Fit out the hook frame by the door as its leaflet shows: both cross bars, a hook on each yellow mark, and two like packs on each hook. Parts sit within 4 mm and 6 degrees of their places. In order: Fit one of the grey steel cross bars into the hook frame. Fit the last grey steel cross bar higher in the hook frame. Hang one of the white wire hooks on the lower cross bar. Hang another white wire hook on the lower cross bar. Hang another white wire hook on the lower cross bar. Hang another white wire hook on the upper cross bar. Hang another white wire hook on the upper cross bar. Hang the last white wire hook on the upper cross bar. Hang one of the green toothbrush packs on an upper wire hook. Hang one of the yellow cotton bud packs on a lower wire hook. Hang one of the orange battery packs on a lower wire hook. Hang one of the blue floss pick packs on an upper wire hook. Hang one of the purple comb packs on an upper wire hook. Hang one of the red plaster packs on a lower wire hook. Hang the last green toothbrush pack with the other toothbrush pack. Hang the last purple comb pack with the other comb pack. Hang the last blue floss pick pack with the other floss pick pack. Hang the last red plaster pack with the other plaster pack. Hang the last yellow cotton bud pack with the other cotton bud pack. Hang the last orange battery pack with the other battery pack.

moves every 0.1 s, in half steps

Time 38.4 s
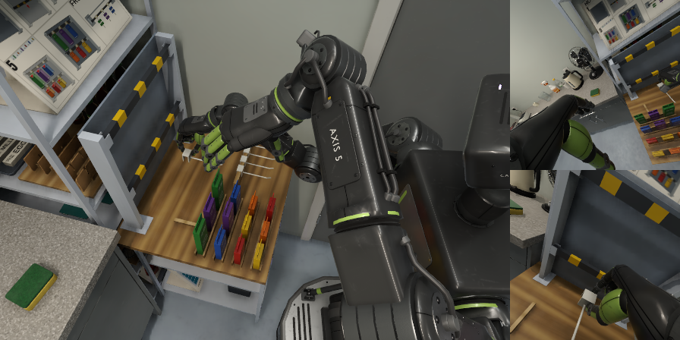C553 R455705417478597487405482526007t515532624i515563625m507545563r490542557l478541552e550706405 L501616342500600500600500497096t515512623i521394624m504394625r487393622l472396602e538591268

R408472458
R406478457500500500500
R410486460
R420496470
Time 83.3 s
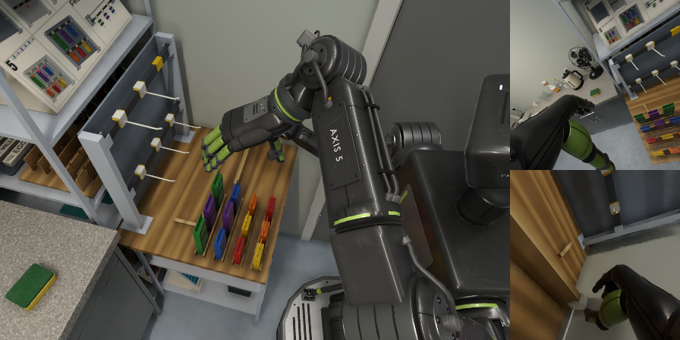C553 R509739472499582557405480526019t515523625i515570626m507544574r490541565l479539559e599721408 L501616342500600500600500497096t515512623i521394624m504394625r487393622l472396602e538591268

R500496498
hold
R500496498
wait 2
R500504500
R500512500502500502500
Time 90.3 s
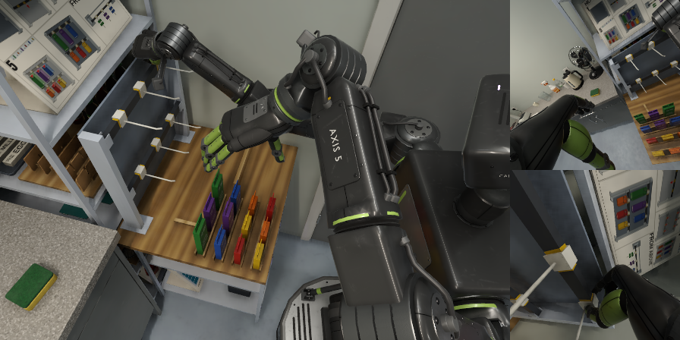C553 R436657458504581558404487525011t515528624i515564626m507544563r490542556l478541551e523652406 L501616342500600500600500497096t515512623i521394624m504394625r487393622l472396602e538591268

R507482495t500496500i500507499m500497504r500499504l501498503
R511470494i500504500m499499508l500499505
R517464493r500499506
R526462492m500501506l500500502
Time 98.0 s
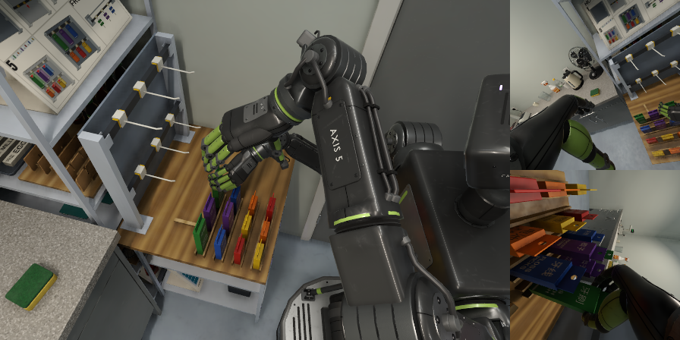C553 R481719404421557522474500404046t515516625i521578626m504578626r488572622l473574610e589722404 L501616342500600500600500497096t515512623i521394624m504394625r487393622l472396602e538591268

R487414494i500490498e450484522
R479404490t500514498i500492499m500495499e435476525
R472396487t500513498e421470523
R464392484t500512498i500493499e409462523
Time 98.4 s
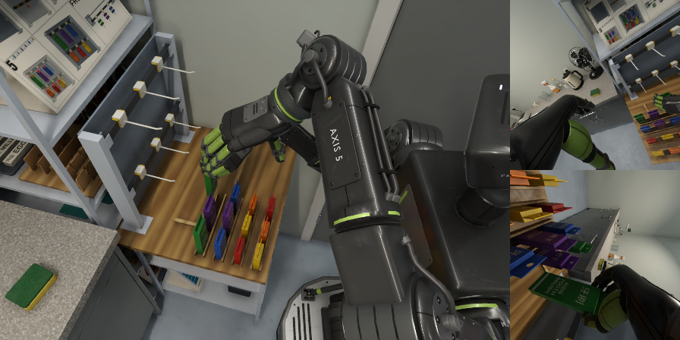C553 R476698402421557522474500404047t515516625i521578625m504578626r488571622l473574610e576718409 L501616342500600500600500497096t515512623i521394624m504394625r487393622l472396602e538591268

R459392481t500511498e404452518
R457394480m500496499e405446512
R455396478i499494499e408440506
R453400478e411436501
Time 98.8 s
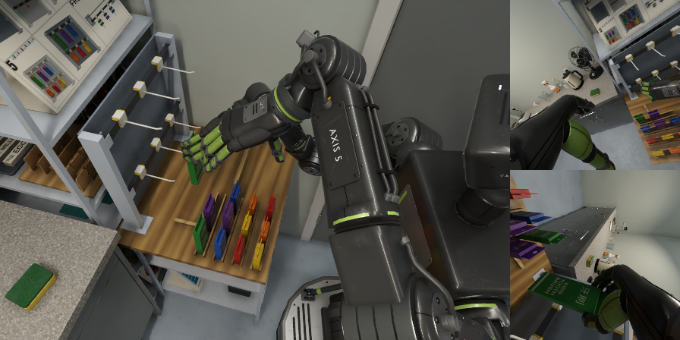C553 R466677398421557522474500404047t515516624i521578625m504578626r488571622l473574610e556706412 L501616342500600500600500497096t515512623i521394624m504394625r487393622l472396602e538591268

R452418484t501514498i500493499m500495499
R451442489i500492499
R462466497t501515498
R475484502
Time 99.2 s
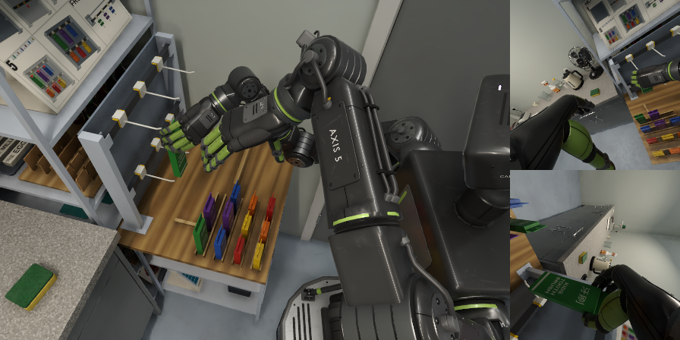C553 R457666396421557521474500404047t515516624i521578625m504578626r488571622l473574610e543695412 L500616342500600500600500497096t515512623i521394624m504394625r487393622l472396602e538591268

R490496500t501514498
hold
hold
hold
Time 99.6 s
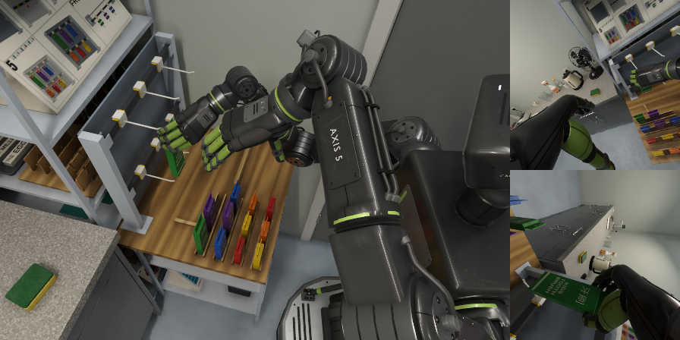C553 R455666397421557521474500403047t515516624i521578625m504578626r488571622l473574610e542695411 L501616342500600500600500497096t515512623i521394624m504394625r487393622l472396602e538591268

R496498497502500502500
R489498496502502502500
R482496499
R477496502
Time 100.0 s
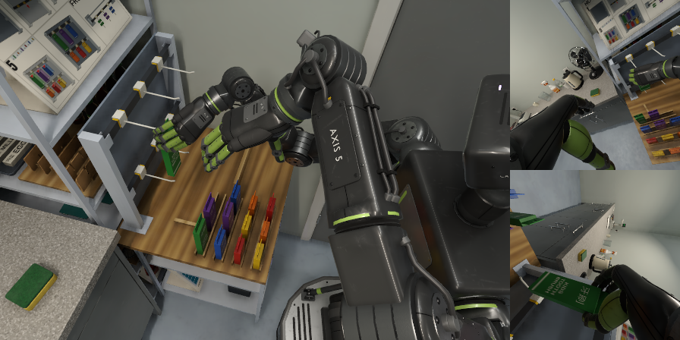C553 R452666397420556523473500404047t515516624i521578625m504578626r488571622l473574610e541694411 L501616342500600500600500497096t515512623i521394624m504394625r487393622l472396602e538591268

R475502506
R473508505
R468504507
R464500508
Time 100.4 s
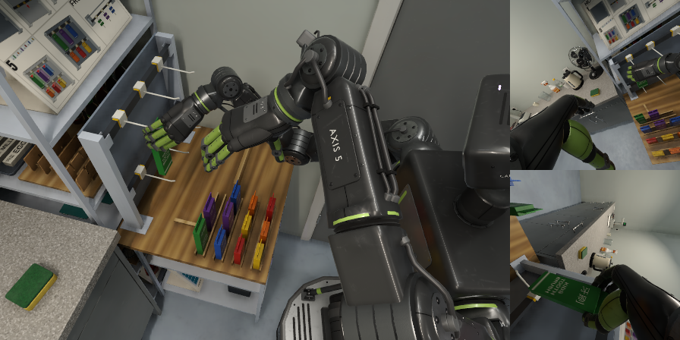C553 R446668399420556522473500404047t515516624i521578625m504578626r488571622l473574610e539691410 L501616342500600500600500497096t515512623i521394624m504394625r487393622l472396602e538591268

R460496509
R460496509
R466496506
R473496505
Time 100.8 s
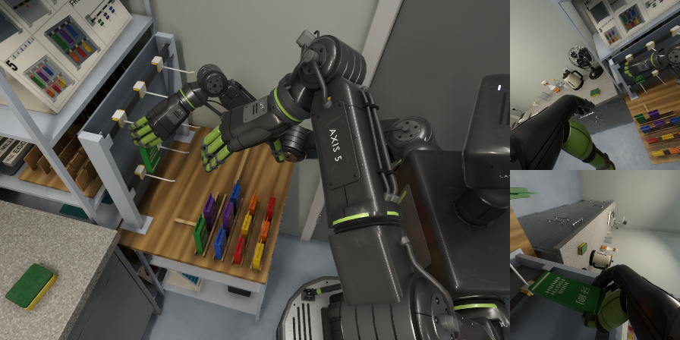C553 R436668401420556522473500404047t515516624i521578625m504578626r488571622l473574610e535686409 L500616342500600500600500497096t515512623i521394624m504394625r487393622l472396602e538591268

R481498503
R489498502
hold
hold
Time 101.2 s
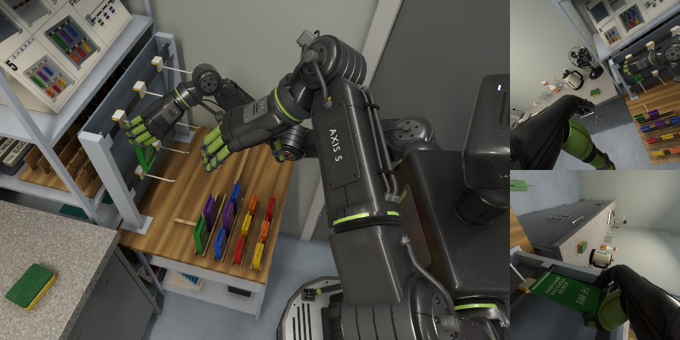C553 R434668402420556522473500404047t515516624i521578625m504578626r488571622l473574610e534684409 L501616342500600500600500497096t515512623i521394624m504394625r487393622l472396602e538591268

hold
R502498498
Rt500510499i500494500m500496499
Rt500503500i500498500m500499500
R503496496500500498500t500499500i500501500m500501500r500501500l500501500
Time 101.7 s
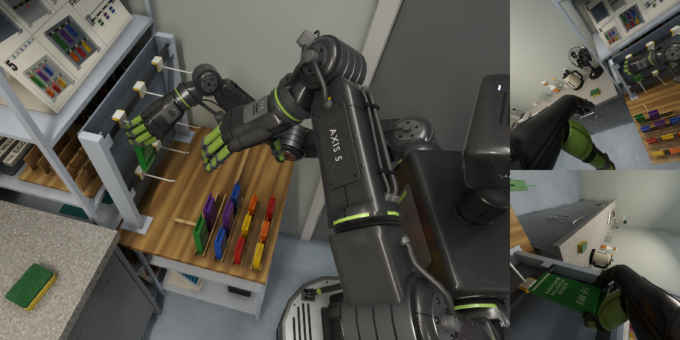C553 R434668402420556522473500404048t515515624i521578626m504578626r488571622l473574610e534684409 L501616342500600500600500497096t515512623i521394624m504394625r487393622l472396602e538591268

Rt500497500i500503500m500503500r500504500l500504500
R505496497502500502500t500495500i500505500m500505500r500506500l500506500
R509492495t500492500i500508500m500507500r500512500l500511500
R517488495t500495500i500505500m500504500r500511500l500510500e501506494
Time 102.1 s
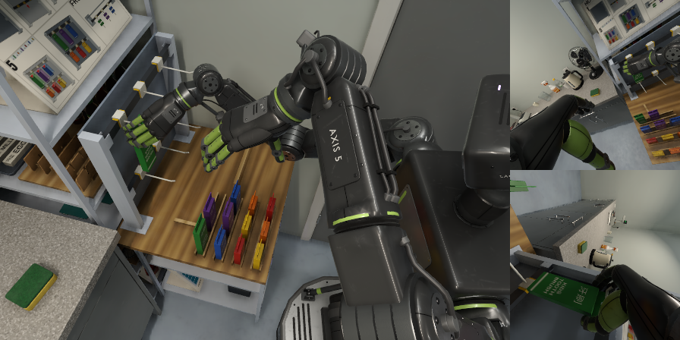C553 R435667402420556523473501404061t515509624i521585626m504585626r488580622l472583610e534685409 L501616342500600500600500497096t515512623i521394624m504394625r487393622l472396602e538591268

R531488487t500498500i500501500
R544494479498498500500i500499500
R560510472496496501500
R569532465496496501500
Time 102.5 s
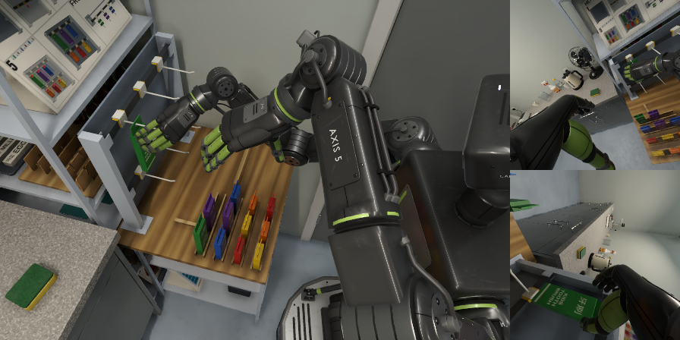C553 R443667398419555521474499403062t515508624i521585626m504585626r487586622l472587610e538690409 L501616342500600500600500497096t515512623i521394624m504394625r487393622l472396602e538591268

R574548458496496501500
R579556455496494501500
R579560453496494501500e568570483
R579562453494494501500e573568476
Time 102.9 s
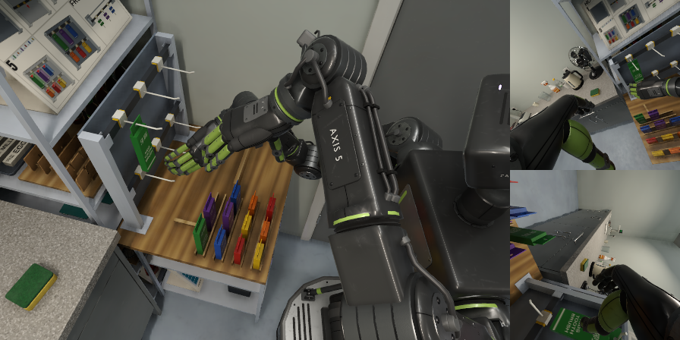C553 R461681388418555515478495402062t515508624i521585626m504585626r487586622l472587610e551705407 L501616342500600500600500497096t515512623i521394624m504394625r487393622l472396602e538591268

R577564453e577562477
R577562455498496500500e581554478
R577562453498496498500
R577560453496498497500
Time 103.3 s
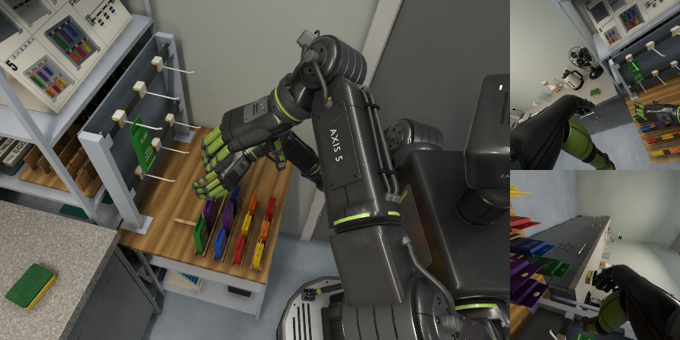C553 R477695378418556512481493402062t515508624i521585626m504585626r487586622l472587610e569718402 L501616342500600500600500497096t515512623i521394624m504394625r487393622l472396602e538591268

R578562451
R578562451500500498500e595532466
R577560453501500496500e597524468
R575560452501502494500e599510491
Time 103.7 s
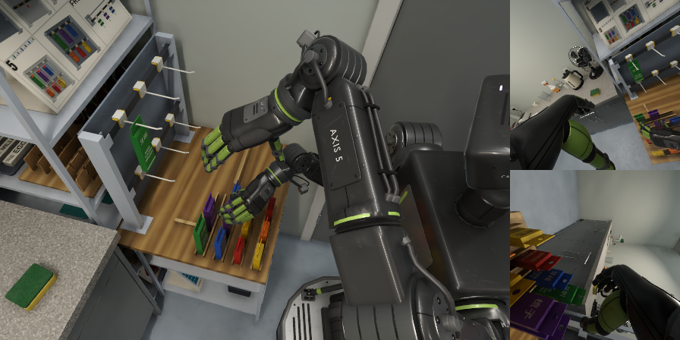C553 R494708368419557512480493402062t515508624i521585626m504585626r487586622l472587610e591725396 L501616342500600500600500497096t515512623i521394624m504394625r487393622l472396602e538591269

R575560452503502494500e603500494
R577562453503502494500e603494494
R577560453503504494500e601488491
R577560453503504494500e595482492
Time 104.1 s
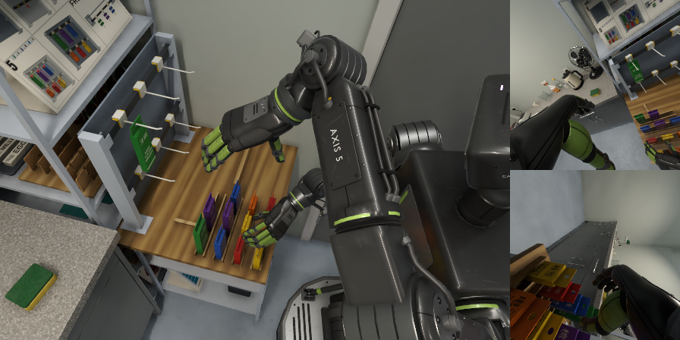C553 R510722358422560516477496403062t515508624i521585626m504585626r487586622l472587610e613724394 L501616342500600500600500497096t515512623i521394624m504394625r487393622l472396602e538591269

R573560452505504495500e587478493
R566558457505504493500e571476500
R544552467503504494500e547480500
R520546481501502496500e525490494
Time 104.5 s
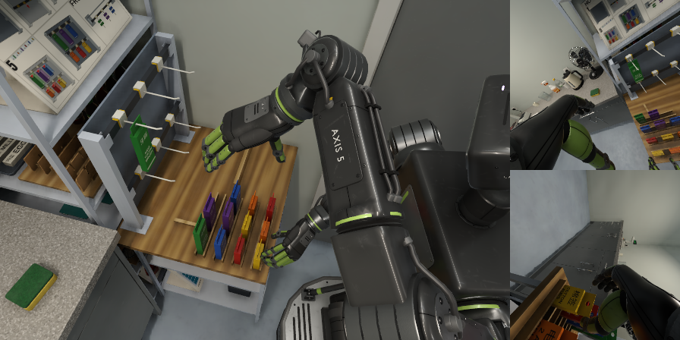C553 R521734351425563520474499403062t515508624i521585626m504585626r488586622l472587610e628719393 L501616342500600500600500497096t515512623i521394624m504394625r487393622l472396602e538591269

R499532494e505500495
R490518500e491504503
Re489504504
R498500500
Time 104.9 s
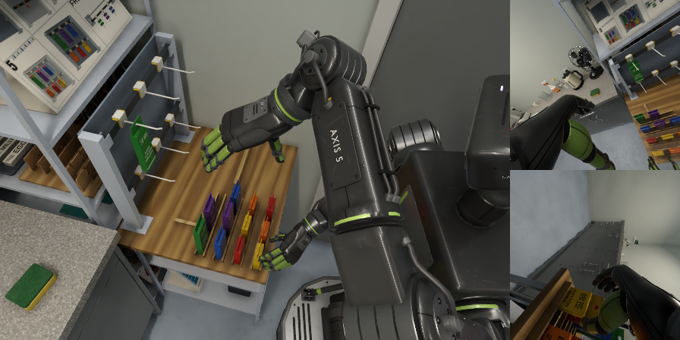C553 R520738350425564520474499403062t515508624i521585626m504585626r488586622l472587610e628719393 L501616342500600500600500497096t515512623i521394624m504394625r487393622l472396602e538591269

hold
hold
R494504501502502500500
R485510505
